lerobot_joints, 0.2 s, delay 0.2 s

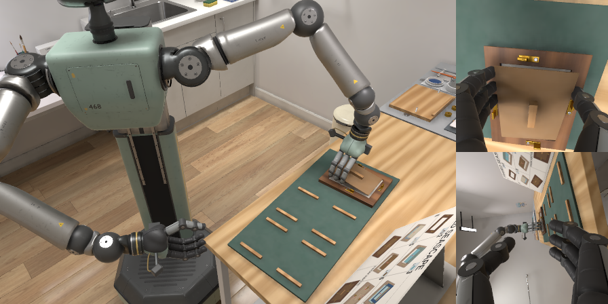R joints 76 12 -125 86 27 23 -104, 437 237 139, -17 98 -10, 0 -11 -99, 49, tips 0 -34 145, 23 33 147, 0 33 147, -23 33 147. L joints 22 114 -88 84 -30 34 32, 112 735 47, -2 -14 -99, -72 69 -8, 105, tips 0 66 145, 23 -57 146, 0 -57 147, -23 -57 147. Torso joints 740. Base. Camera 1032 339 904, -78 -1 -63, 3 100 -6
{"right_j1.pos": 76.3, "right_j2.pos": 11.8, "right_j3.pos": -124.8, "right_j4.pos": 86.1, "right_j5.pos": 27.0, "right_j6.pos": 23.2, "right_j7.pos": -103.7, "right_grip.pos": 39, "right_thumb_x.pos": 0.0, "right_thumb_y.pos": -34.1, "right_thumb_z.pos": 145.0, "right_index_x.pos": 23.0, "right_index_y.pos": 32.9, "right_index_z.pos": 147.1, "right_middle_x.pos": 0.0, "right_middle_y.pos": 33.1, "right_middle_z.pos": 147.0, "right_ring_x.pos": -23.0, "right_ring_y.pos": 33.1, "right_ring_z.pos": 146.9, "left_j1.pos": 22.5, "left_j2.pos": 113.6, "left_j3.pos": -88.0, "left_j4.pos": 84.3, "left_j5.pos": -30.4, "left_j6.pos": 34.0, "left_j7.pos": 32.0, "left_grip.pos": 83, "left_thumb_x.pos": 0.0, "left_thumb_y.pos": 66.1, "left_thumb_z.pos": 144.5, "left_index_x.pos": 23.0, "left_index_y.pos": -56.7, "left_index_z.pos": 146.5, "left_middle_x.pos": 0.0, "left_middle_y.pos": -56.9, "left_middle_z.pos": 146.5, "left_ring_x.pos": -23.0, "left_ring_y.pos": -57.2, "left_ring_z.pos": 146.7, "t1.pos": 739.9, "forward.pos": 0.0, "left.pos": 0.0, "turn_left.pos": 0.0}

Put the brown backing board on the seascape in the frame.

{"right_j1.pos": 76.3, "right_j2.pos": 11.8, "right_j3.pos": -124.8, "right_j4.pos": 86.2, "right_j5.pos": 27.0, "right_j6.pos": 23.2, "right_j7.pos": -103.7, "right_grip.pos": 39, "right_thumb_x.pos": 0.0, "right_thumb_y.pos": -34.3, "right_thumb_z.pos": 144.9, "right_index_x.pos": 23.0, "right_index_y.pos": 33.0, "right_index_z.pos": 147.1, "right_middle_x.pos": 0.0, "right_middle_y.pos": 33.2, "right_middle_z.pos": 147.0, "right_ring_x.pos": -23.0, "right_ring_y.pos": 33.3, "right_ring_z.pos": 146.8, "left_j1.pos": 20.7, "left_j2.pos": 113.0, "left_j3.pos": -84.7, "left_j4.pos": 85.7, "left_j5.pos": -33.7, "left_j6.pos": 29.5, "left_j7.pos": 33.2, "left_grip.pos": 72, "left_thumb_x.pos": 0.0, "left_thumb_y.pos": 54.5, "left_thumb_z.pos": 146.5, "left_index_x.pos": 23.0, "left_index_y.pos": -50.0, "left_index_z.pos": 147.2, "left_middle_x.pos": 0.0, "left_middle_y.pos": -50.1, "left_middle_z.pos": 147.3, "left_ring_x.pos": -23.0, "left_ring_y.pos": -51.1, "left_ring_z.pos": 147.5, "t1.pos": 739.9, "forward.pos": -0.1, "left.pos": 0.1, "turn_left.pos": 0.0}
